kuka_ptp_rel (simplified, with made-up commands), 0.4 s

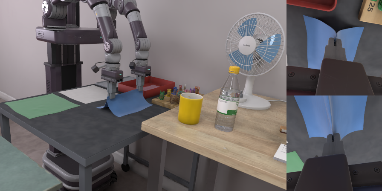R joints 2 60 19 71 0 30 -92, 527 -210 77, 0 0 -100, 100 0 0, 2. L joints -23 64 26 49 0 41 112, 531 -10 77, 1 0 -100, 100 -2 1, 2. Torso joints 822. Base. Camera 1293 -967 421, -58 76 -30, 78 62 7

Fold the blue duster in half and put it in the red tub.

R: PTP_REL {A1 0.06, A2 -7.74, A3 0.16, A4 5.34, A5 0.02, A6 2.26, A7 -0.09}
R: GRIP(0.0)
L: PTP_REL {A1 -0.27, A2 -8.31, A3 1.18, A4 5.39, A5 0.01, A6 1.76, A7 0.26}
L: GRIP(0.0)
